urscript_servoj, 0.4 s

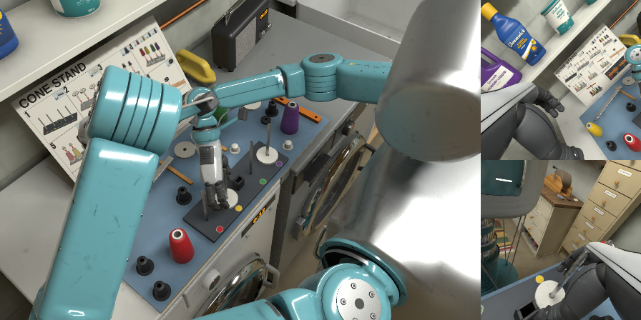R joints 78 2 -79 60 108 -85 -60, 414 52 64, -24 -14 -96, -50 87 0, 65, tips 15 7 125, 22 87 126, 4 87 125. L joints 115 62 -54 120 93 -110 53, 393 282 414, 0 0 -100, -100 4 0, 66, tips 15 -7 124, 21 -87 126, 4 -87 125. Torso joints 310. Base. Camera 64 435 859, 38 -47 -79, -78 -62 0
servoj([1.3568, 0.0310, -1.3842, 1.0498, 1.8848, -1.4822, -1.0410]) # right
rq_move(82) # right
set_thumb([0.015, 0.007, 0.125]) # right
set_index([0.022, 0.087, 0.126]) # right
set_middle([0.004, 0.087, 0.125]) # right
servoj([2.0073, 1.0878, -0.9346, 2.0864, 1.6203, -1.9182, 0.9270]) # left
rq_move(80) # left
set_thumb([0.015, -0.007, 0.124]) # left
set_index([0.021, -0.087, 0.126]) # left
set_middle([0.004, -0.087, 0.125]) # left
set_torso([0.310])
set_base([0.000, 0.000, 0.0000])

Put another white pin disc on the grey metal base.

servoj([1.4078, 0.2860, -1.3358, 1.5503, 1.8915, -1.4051, -0.6809]) # right
rq_move(80) # right
set_thumb([0.015, 0.006, 0.125]) # right
servoj([1.8801, 1.0331, -1.0723, 2.1358, 1.5085, -1.6664, 0.8601]) # left
set_thumb([0.015, -0.006, 0.124]) # left
set_torso([0.312])
set_base([0.000, 0.000, -0.0002])
